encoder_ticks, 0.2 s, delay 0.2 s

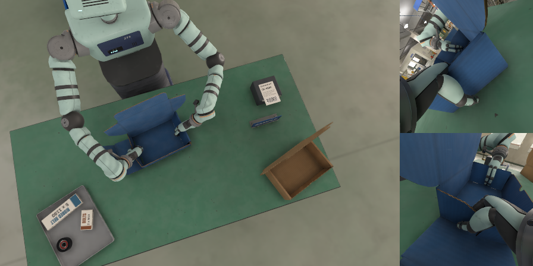R joints 70 32 -46 51 146 -120 -11, 515 -129 22, -53 -6 -85, -4 100 -5, 0, tips 13 29 105, 18 40 105, 3 41 104. L joints 48 40 -28 90 109 -86 -22, 523 119 22, 2 -13 -99, -12 98 -13, 42, tips 13 -13 105, 18 -68 105, 3 -68 105. Torso joints 194. Base. Camera 856 76 1259, -23 9 -97, 37 93 0
2841,2413,1524,2632,3709,678,1918,0,13,29,105,18,40,105,3,41,104,2591,2503,1726,3077,3294,1070,1792,42,13,-13,105,18,-68,105,3,-68,105,194,0,0,2048

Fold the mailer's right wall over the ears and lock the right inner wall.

2844,2405,1513,2609,3736,656,1935,0,14,35,103,18,39,104,3,43,104,2586,2500,1728,3071,3292,1072,1782,45,13,-11,105,18,-67,105,4,-69,105,193,0,0,2048
